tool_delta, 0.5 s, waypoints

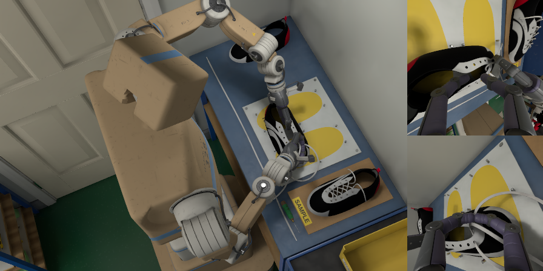R 148 1602 680, 45 61 65, 9 69 -72, 0, tips 0 -8 130, 0 5 131. L 93 1572 747, 20 84 -50, 26 -54 -80, 20, tips 0 18 146, 0 -18 146. Base. Camera 1660, -11 90 41, 99 12 0

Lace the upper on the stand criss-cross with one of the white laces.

R500500500500500500500t500506497i500491495 L500487537490497502499i500500500 B500500500
